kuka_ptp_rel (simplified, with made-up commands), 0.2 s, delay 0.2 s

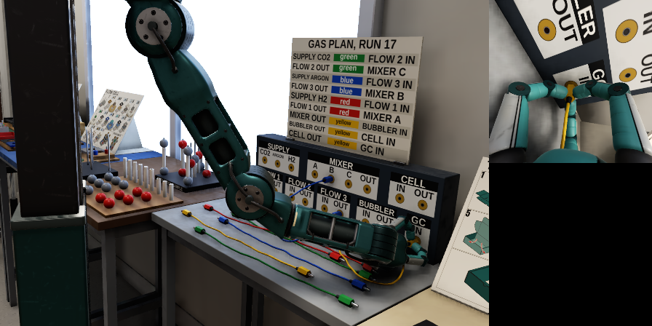R joints 22 24 54 63 -74 -34, 656 -25 45, 92 37 -10, 34 -69 64, 10, tips 0 -14 135, 11 7 136, -12 7 135. Torso joints 725. Base. Camera -49 -882 456, 31 93 -22, 95 -31 3

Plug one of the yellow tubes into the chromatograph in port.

PTP_REL {A1 0.24, A2 -0.88, A3 1.77, A4 -0.25, A5 -0.60, A6 0.70}
GRIP(0.0)
SET_thumb({thumb_x 0.0, thumb_y -11.8, thumb_z 9.6})
SET_index({index_x 16.0, index_y 9.0, index_z 17.4})
SET_middle({middle_x -15.5, middle_y 8.7, middle_z 16.5})
